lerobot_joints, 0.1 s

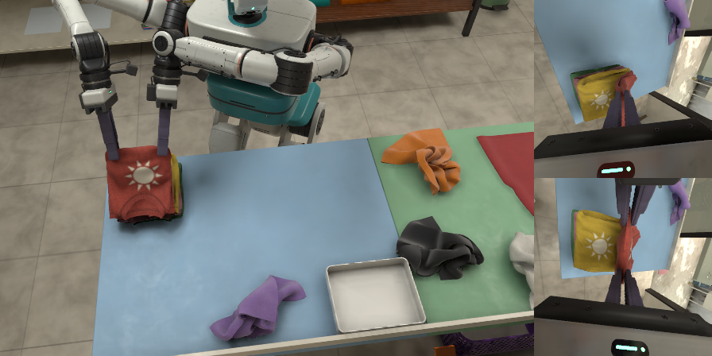R joints 143 50 -126 110 -68 57 115, 514 -180 174, 45 29 -85, 76 37 53, 8. L joints 120 -3 -90 92 -95 94 36, 459 -77 171, 57 7 -82, 69 51 52, 7. Torso joints 209. Base. Camera 1109 456 1115, -56 -22 -80, -35 94 -1
{"right_j1.pos": 142.6, "right_j2.pos": 50.2, "right_j3.pos": -125.6, "right_j4.pos": 110.0, "right_j5.pos": -68.4, "right_j6.pos": 56.9, "right_j7.pos": 115.1, "right_grip.pos": 6, "left_j1.pos": 119.7, "left_j2.pos": -2.9, "left_j3.pos": -90.0, "left_j4.pos": 92.2, "left_j5.pos": -94.6, "left_j6.pos": 94.4, "left_j7.pos": 35.5, "left_grip.pos": 5, "t1.pos": 209.3, "forward.pos": 0.0, "left.pos": 0.0, "turn_left.pos": 0.0}

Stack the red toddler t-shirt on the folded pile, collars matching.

{"right_j1.pos": 140.9, "right_j2.pos": 54.7, "right_j3.pos": -123.9, "right_j4.pos": 114.8, "right_j5.pos": -73.2, "right_j6.pos": 57.7, "right_j7.pos": 117.8, "right_grip.pos": 4, "left_j1.pos": 119.1, "left_j2.pos": -4.4, "left_j3.pos": -90.6, "left_j4.pos": 94.2, "left_j5.pos": -95.0, "left_j6.pos": 94.2, "left_j7.pos": 39.1, "left_grip.pos": 3, "t1.pos": 211.0, "forward.pos": 0.0, "left.pos": 0.0, "turn_left.pos": 0.0}
